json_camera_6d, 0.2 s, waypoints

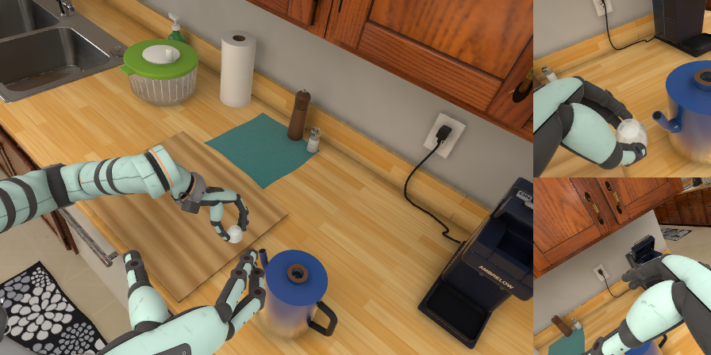R -63 72 330, -10 -47 88, 99 5 14, 81, tips 13 -10 103, 18 89 104, 3 90 105. L -64 105 766, 25 88 39, -71 44 -55, 26, tips 12 -19 104, 18 -58 106, 3 -58 105. Base. Camera 813, 11 -70 -71
{"right": {"position": [-0.063, 0.072, 0.330], "rotation": [0.114, -0.883, -0.455, 0.988, 0.053, 0.144], "gripper": 0.081, "thumb": [0.013, -0.010, 0.103], "index": [0.018, 0.089, 0.104], "middle": [0.003, 0.090, 0.105]}, "left": {"position": [-0.064, 0.105, 0.766], "rotation": [0.663, 0.141, -0.735, -0.706, 0.445, -0.551], "gripper": 0.026, "thumb": [0.012, -0.019, 0.104], "index": [0.018, -0.058, 0.106], "middle": [0.003, -0.058, 0.105]}, "base": [0.000, 0.000, 0.000]}

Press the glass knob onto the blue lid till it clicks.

{"right": {"position": [-0.063, 0.072, 0.330], "rotation": [0.113, -0.883, -0.455, 0.988, 0.053, 0.144], "gripper": 0.081, "thumb": [0.013, -0.010, 0.103], "index": [0.018, 0.089, 0.104], "middle": [0.003, 0.090, 0.105]}, "left": {"position": [-0.020, 0.107, 0.736], "rotation": [0.616, 0.165, -0.770, -0.754, 0.407, -0.516], "gripper": 0.011, "thumb": [0.013, -0.029, 0.102], "index": [0.017, -0.051, 0.104], "middle": [0.003, -0.055, 0.104]}, "base": [0.000, 0.000, 0.000]}
